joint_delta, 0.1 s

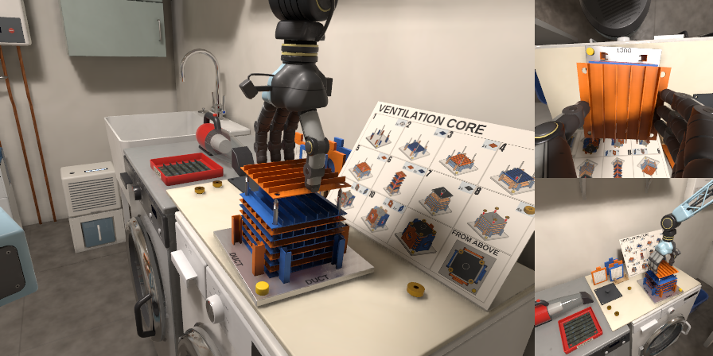R joints 50 22 37 118 -17 45 -67, 580 -166 199, 1 1 -100, 42 91 2, 114, tips 0 -70 176, 30 68 178, 0 68 178, -30 68 178. Torso joints 528. Base. Camera 92 -519 402, 71 60 -36, 65 -76 3

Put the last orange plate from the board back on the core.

R494500497503494498508485t500515501i500491501m500493501r500492501 B500500500
